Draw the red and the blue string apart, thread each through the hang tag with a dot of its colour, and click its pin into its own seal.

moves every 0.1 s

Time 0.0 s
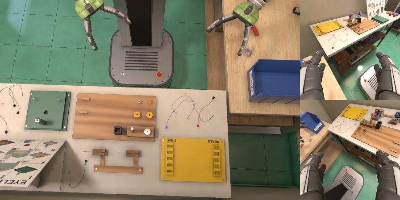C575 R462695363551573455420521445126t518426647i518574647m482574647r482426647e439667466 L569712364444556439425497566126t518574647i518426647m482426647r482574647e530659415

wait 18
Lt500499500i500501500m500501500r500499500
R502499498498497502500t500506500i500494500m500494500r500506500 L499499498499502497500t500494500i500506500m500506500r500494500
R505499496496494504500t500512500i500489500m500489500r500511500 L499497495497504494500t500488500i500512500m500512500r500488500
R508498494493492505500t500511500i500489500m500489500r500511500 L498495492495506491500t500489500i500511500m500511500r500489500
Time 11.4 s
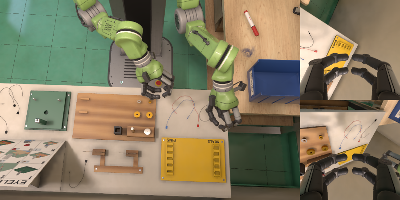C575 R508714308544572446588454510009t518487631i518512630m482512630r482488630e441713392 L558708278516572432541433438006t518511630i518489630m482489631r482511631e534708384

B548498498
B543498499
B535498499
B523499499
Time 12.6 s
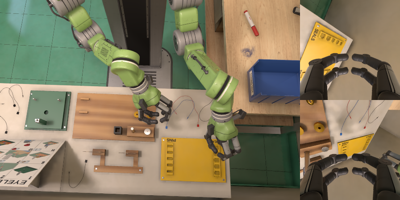C575 R506715288544572447588454510009t518487631i518512630m482512630r482488630e439713371 L556708258516572433540433438006t518511630i518489630m482489631r482511631e532708362

hold
hold
R500502501503500502500
R502505500506501505500
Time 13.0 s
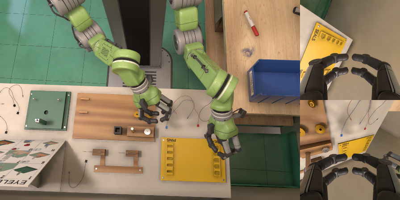C575 R506715289542575449589455509009t518487631i518512630m482512630r482488630e439713370 L556708259516572432540433438006t518511630i518489630m482489631r482511631e532708362

R503506500510502507500
R504508501513502509500
R505509501514502511500
R505510501514503511500
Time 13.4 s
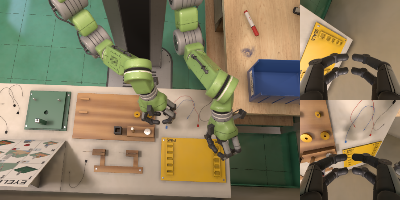C575 R508719289531587461594466499009t518487631i518512630m482512630r482488630e447709362 L556708259516572432540433438006t518511630i518489630m482489631r482511631e532708362

R504510501514503511500
R504511501515502511500
R504511500515502511500
R504511500514502511500
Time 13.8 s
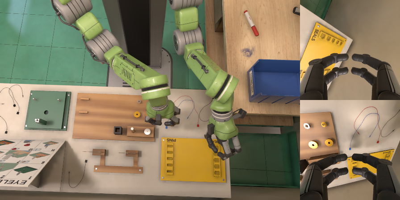C575 R510725289513598483598485489009t518487631i518512630m482512630r482488630e455701353 L556708259516572432540433438006t518511630i518489630m482489631r482511631e532708362

R504510500514503511500
R504511501514503511500
R504514501512502509500e514475485 Le500501499
R504519502508501506500
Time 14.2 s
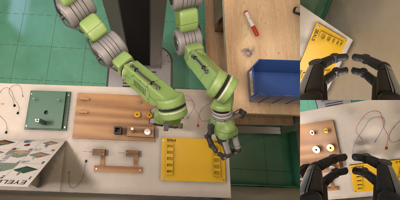C575 R511731290499600502599502484009t518487631i518512630m482512630r482488630e463690345 L556708259516572432540433438006t518511630i518489630m482489631r482511631e532708362

R504525503504500503500
R505530503
R504526503
R503519502
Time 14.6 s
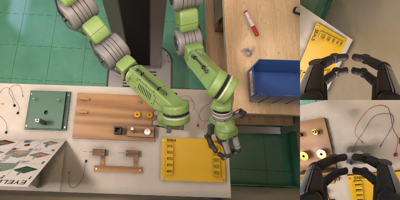C575 R514742291497600505599504484009t518487631i518512630m482512630r482488630e464692344 L556708259516572432540433438006t518511630i518489630m482489631r482511631e532708362

R501511502
hold
hold
hold
R499503500
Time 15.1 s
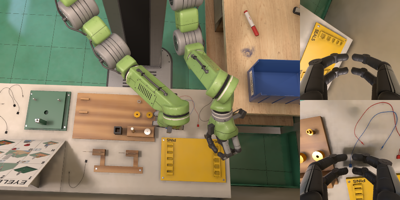C575 R514744291497600505599504484009t518487631i518512630m482512630r482488630e464693344 L556708259516572432540433438006t518511630i518489630m482489631r482511631e532708362

R499507500
R499509500
R499509500500501500500
hold
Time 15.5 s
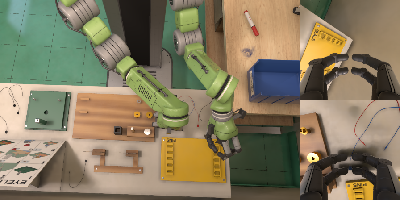C575 R514748290497600505599504484009t518487631i518512630m482512630r482488630e464694344 L556708259516572432540433438006t518511630i518489630m482489631r482511631e532708362

R499501501
R499500501
hold
Rt500503500i500498500m500498500r500502500
Rt500506500i500495500m500496500r500505500
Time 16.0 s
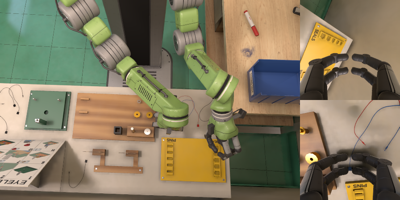C575 R514749290497600505599504484007t518489631i518511630m482511630r482489630e464694344 L556708259516572432540433438006t518511630i518489630m482489631r482511631e532708362

hold
Rt500504500i500495500m500496501r500505500
Rt500504500i500495500m500501500r500499500
Rt500500499i500498499m500497499r500503498
Rm500497498
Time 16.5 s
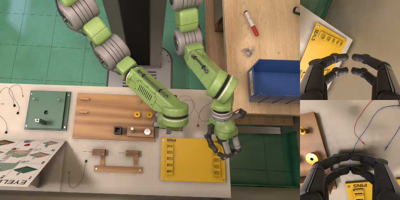C575 R514748290497600505599504484000t518493631i518507631m482510630r482491630e464694344 L556708259516572432540433438006t518511630i518489630m482489631r482511631e532708362

hold
hold
R499494501t500502498i500497497m500495497r500505497
R499489501
R499491501t500501500i500499500m500497499r500503499
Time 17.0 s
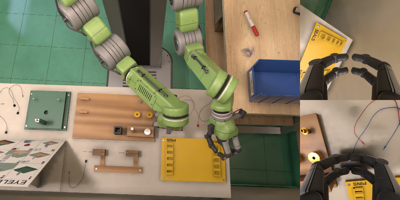C575 R514746290497600505599504484000t518493629i518506629m482510630r482491630e464694344 L556708259516572432540433438006t518511630i518489630m482489631r482511631e532708362

hold
hold
Ri500499499r500503498
R499497501499499499500m500497498 L500499501
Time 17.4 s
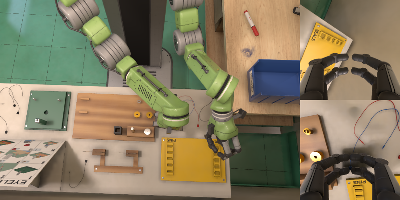C575 R514746290497600505599504484000t518493630i518507630m482510631r482491631e464693344 L556708259516572432540433438006t518511630i518489630m482489631r482511631e532708362

R500490502496498497500 L505499501501501498500
R501482503493496494500 L510499502502502496500
R501474504490495491500 L513498503502502495500
R501469504488494490500 L514498503502502494500
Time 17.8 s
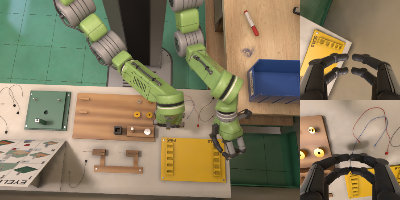C575 R515737291507599492599492490000t518493630i518507630m482510631r482491631e461696349 L561708259518573434535432435006t518511630i518489630m482489631r482511631e533708361

R502465505487494489500 L514498503502503494500
R503464505487495488500 L514499503502503495500
R504461504488497488500 L514500502502502495500
R506457504488499487500e493505509 L512500502502502495500
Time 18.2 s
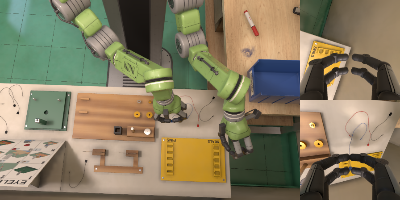C575 R517720292525593474597474500000t518493630i518507630m482510630r482491631e455700356 L567708260521573435527432432006t518511630i518489630m482489631r482511631e534707360

R507456505488500487500e494505507 L506499501
R507456505488500487500e496505506 Le500498500
R507456503488500486500
R506459501489499487500 L499499502
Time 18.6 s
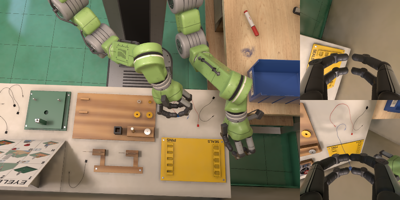C575 R521701293543580458589456506000t518493630i518507630m482510630r482491631e453702359 L569708260522573436525432431006t518511630i518489630m482489631r482511631e535707359

R507462497492499491500
R509463493494500494500
R510467490495500495500
R508474490496500496500
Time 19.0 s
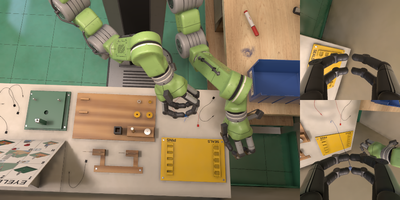C575 R526686289550572451585449511000t518493630i518507630m482510630r482491631e457698356 L569708260522573436525432431006t518511630i518489630m482489631r482511631e535707359

R500491494
R493509499499501500500
R486517502499501501500
R480517503498501501500
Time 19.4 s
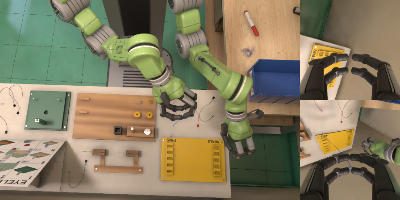C575 R522689288549571450585449511000t518493630i518507630m482510630r482491631e455700357 L569708260522573435525432431006t518511630i518489630m482489631r482511631e535707359

R474518503499501502500
R469519503499501504500
R467519503499502504500
R467519504499502504500
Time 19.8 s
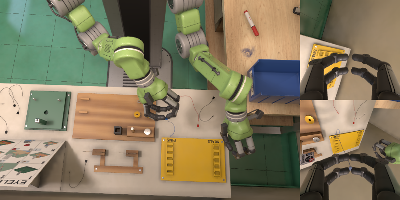C575 R509698289545572447588453510000t518493630i518507630m482510630r482491631e446705363 L569708260522573435525432431006t518511630i518489630m482489631r482511631e535707359

R466519504499502504500
R466519504499502505500
R466519503499502505500e483511516 Le500499500
R467519503499501505500
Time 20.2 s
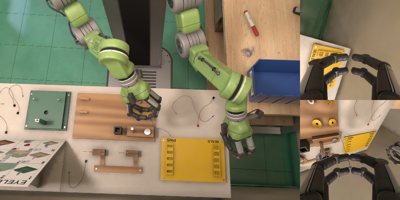C575 R494706290538574445591459509000t518493630i518507630m482510630r482491631e438709371 L569708260522573436525432431006t518511630i518489630m482489631r482511631e535707359

R468520503499501505500
R469520503499502505500
R476520503500502504500
R484519502501501504500
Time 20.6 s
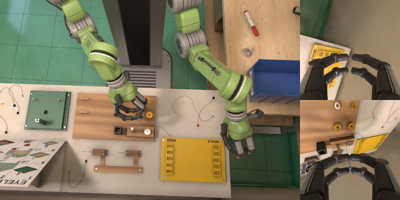C575 R483715292533577445594465507000t518493630i518507630m482510630r482491631e431712379 L569708260522573435525432431006t518511630i518489630m482489631r482511631e535707359

R490518501502501503500
R495516501502501502500
R498510501
hold
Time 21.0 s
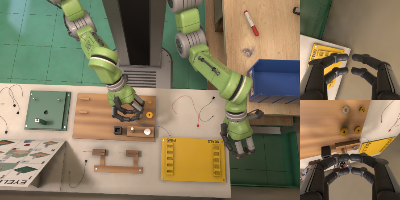C575 R481721292530579446594468506000t518493630i518507630m482510630r482491631e430713382 L569708260522573436525432431006t518511630i518489630m482489631r482511631e535707359

hold
hold
hold
hold
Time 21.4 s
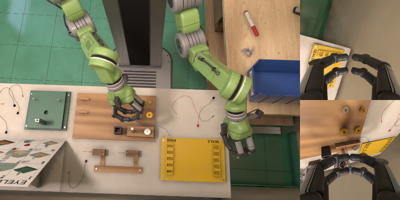C575 R481721292530579446595468506000t518493630i518507630m482510630r482491631e430713382 L569708260522573435525432431006t518511630i518489630m482489631r482511631e535707359

hold
hold
hold
hold
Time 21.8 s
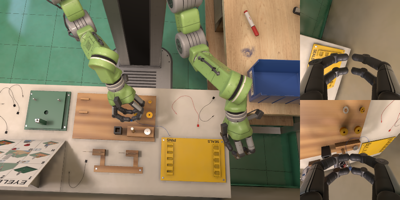C575 R481721292530579446594468506000t518493630i518507630m482510630r482491631e430713382 L569708260522573435525432431006t518511630i518489630m482489631r482511631e535707359

hold
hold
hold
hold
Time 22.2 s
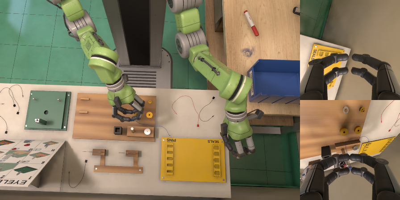C575 R481721292530579446594468506000t518493630i518507630m482510630r482491631e430713382 L569708260522573435525432431006t518511630i518489630m482489631r482511631e535707359

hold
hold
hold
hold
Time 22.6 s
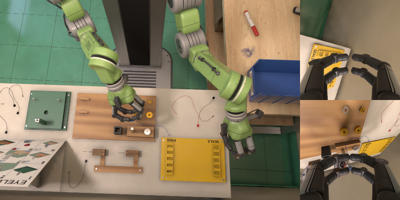C575 R481721292530579446594468506000t518493630i518507630m482510630r482491631e430713382 L569708260522573435525432431006t518511630i518489630m482489631r482511631e535707359

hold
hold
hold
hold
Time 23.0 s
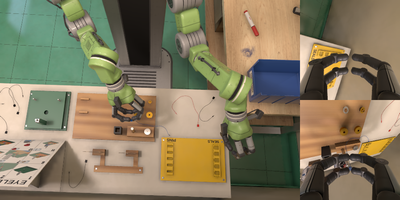C575 R481721292530579446594468506000t518493630i518507630m482510630r482491631e430713382 L569708260522573435525432431006t518511630i518489630m482489631r482511631e535707359

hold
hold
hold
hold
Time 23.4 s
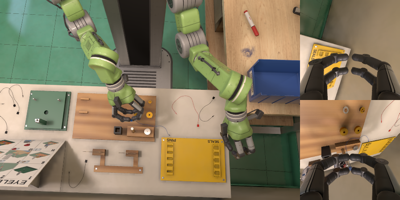C575 R481721292530579446594468506000t518493630i518507630m482510630r482491631e430713382 L569708260522573435525432431006t518511630i518489630m482489631r482511631e535707359

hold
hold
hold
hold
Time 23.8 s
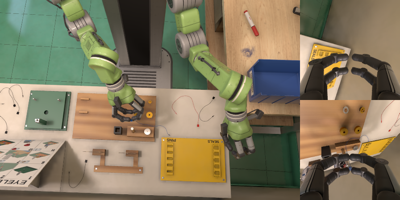C575 R481721292530579446594468506000t518493630i518507630m482510630r482491631e430713382 L569708260522573435525432431006t518511630i518489630m482489631r482511631e535707359

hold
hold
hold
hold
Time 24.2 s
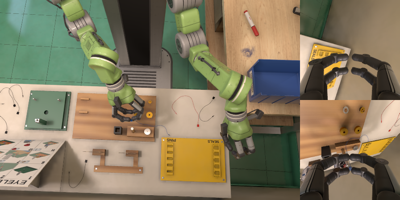C575 R481721292530579446594468506000t518493630i518507630m482510630r482491631e430713382 L569708260522573435525432431006t518511630i518489630m482489631r482511631e535707359

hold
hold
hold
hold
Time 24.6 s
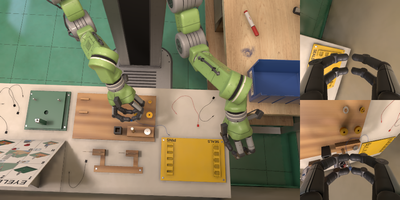C575 R481721292530579446594468506000t518493630i518507630m482510630r482491631e430713382 L569708260522573435525432431006t518511630i518489630m482489631r482511631e535707359

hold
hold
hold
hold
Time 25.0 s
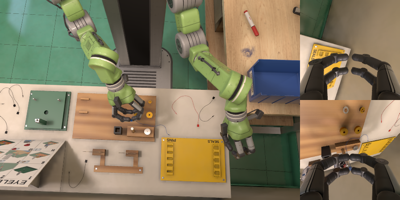C575 R481721292530579446594468506000t518493630i518507630m482510630r482491631e430713382 L569708260522573435525432431006t518511630i518489630m482489631r482511631e535707359

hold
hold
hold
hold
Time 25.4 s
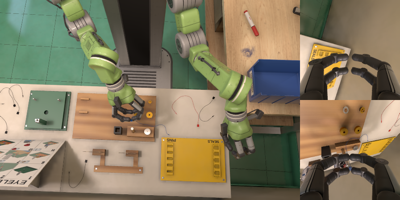C575 R481721292530579446594468506000t518493630i518507630m482510630r482491631e430713382 L569708260522573435525432431006t518511630i518489630m482489631r482511631e535707359

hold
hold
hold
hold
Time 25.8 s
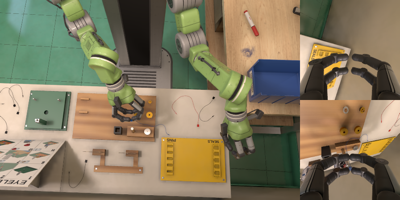C575 R481721292530579446594468506000t518493630i518507630m482510630r482491631e430713382 L569708260522573435525432431006t518511630i518489630m482489631r482511631e535707359

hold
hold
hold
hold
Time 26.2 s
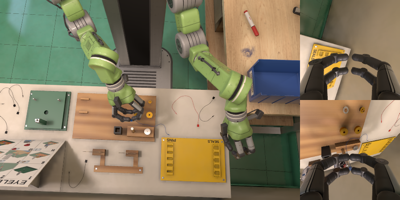C575 R481721292530579446594468506000t518493630i518507630m482510630r482491631e430713382 L569708260522573435525432431006t518511630i518489630m482489631r482511631e535707359

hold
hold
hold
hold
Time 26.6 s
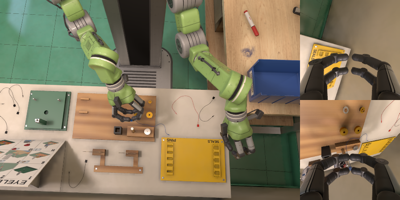C575 R481721292530579446594468506000t518493630i518507630m482510630r482491631e430713382 L569708260522573435525432431006t518511630i518489630m482489631r482511631e535707359

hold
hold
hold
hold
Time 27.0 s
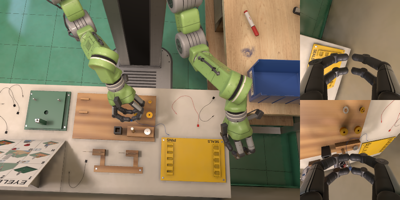C575 R481721292530579446594468506000t518493630i518507630m482510630r482491631e430713382 L569708260522573435525432431006t518511630i518489630m482489631r482511631e535707359

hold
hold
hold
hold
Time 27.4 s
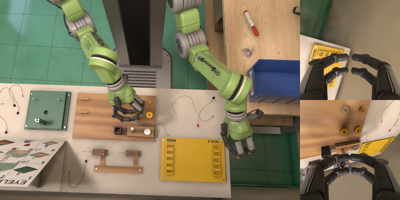C575 R481721292530579446594468506000t518493630i518507630m482510630r482491631e430713382 L569708260522573435525432431006t518511630i518489630m482489631r482511631e535707359

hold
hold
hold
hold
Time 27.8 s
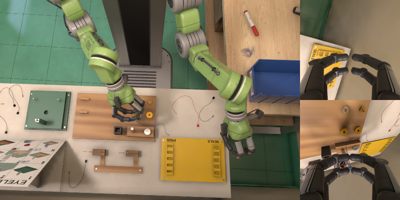C575 R481721292530579446594468506000t518493630i518507630m482510630r482491631e430713382 L569708260522573435525432431006t518511630i518489630m482489631r482511631e535707359

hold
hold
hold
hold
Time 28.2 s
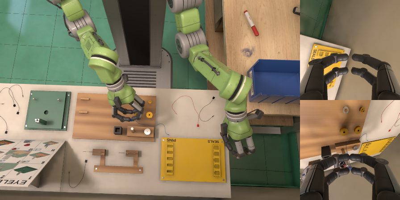C575 R481721292530579446594468506000t518493630i518507630m482510630r482491631e430713382 L569708260522573435525432431006t518511630i518489630m482489631r482511631e535707359

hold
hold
R507493502500499499500
R515485503500499497500
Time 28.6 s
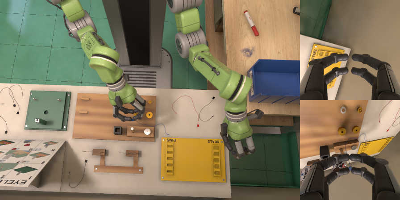C575 R483719292532578446594467507000t518493630i518507630m482510630r482491631e430713381 L569708260522573435525432431006t518511630i518489630m482489631r482511631e535707359

R523478504500499496500
R528473504501498495500
R531471505501498495500
R531470505501498494500
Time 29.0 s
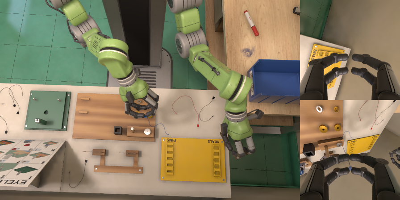C575 R496708293538576448591460508000t518493630i518507630m482510630r482491631e436710374 L569708260522573436525432431006t518511630i518489630m482489631r482511631e535707359

R532470505500498494500
R531471505500498494500
R529476504501498495500
R526480503501498496500
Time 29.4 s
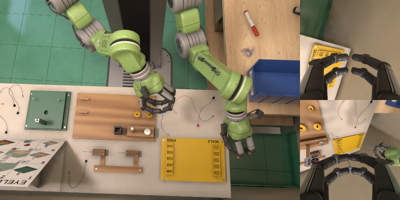C575 R509696294545574449588453510000t518493630i518507630m482510630r482491631e444706367 L569708260522573435525432431006t518511630i518489630m482489631r482511631e535707359

R523484503501499496500e517494488 Le500499500
R522485503501499496500
R522486503501499497500 L499499501
R522487502501499497500
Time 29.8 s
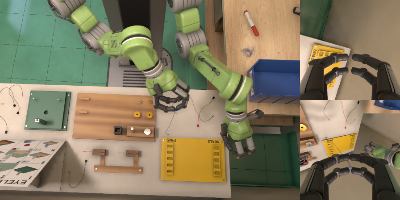C575 R518691295549572451586449510000t518493630i518507630m482510630r482491631e451702362 L569708260522573436525432431006t518511630i518489630m482489631r482511631e535707359

R522488502501498497500
R521488502501498497500
R518490502501499497500
R514493502
